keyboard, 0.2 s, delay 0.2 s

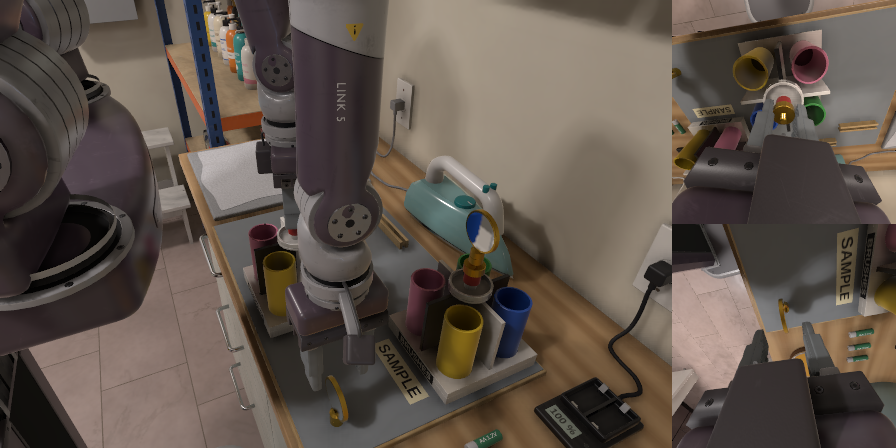R -3 435 334, -1 100 0, 92 1 39, 46. L -66 384 571, 0 100 0, -10 0 99, 27. Base. Camera 1439, -1 58 82, 100 1 0

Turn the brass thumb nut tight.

L> s1 z10
